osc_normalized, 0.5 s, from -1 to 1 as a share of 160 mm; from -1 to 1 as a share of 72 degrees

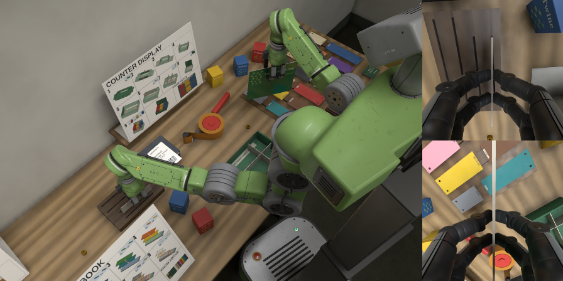R 542 -152 230, 0 0 -100, -96 29 0, 0, tips 18 -4 146, 18 7 145, -18 6 146, -18 -5 146. L 435 518 104, 0 0 -100, -98 -19 0, 0, tips 18 5 146, 18 -7 146, -18 -7 146, -18 6 146. Base. Camera -158 577 1272, 46 -29 -84, -55 -84 -1

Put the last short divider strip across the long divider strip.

[-0.001, -0.002, 0.000, 0.000, 0.000, 0.000, 1.00, 0.000, 0.000, 0.000, 0.000, 0.000, 0.000, 0.000, 0.000, 0.000, 0.000, 0.000, 0.000, -0.010, -0.604, 0.138, -0.001, -0.002, -0.257, 1.00, 0.000, -0.024, -0.018, 0.000, 0.051, -0.038, 0.000, 0.046, -0.035, 0.000, -0.039, -0.031, 0.000, 0.000, 0.000]
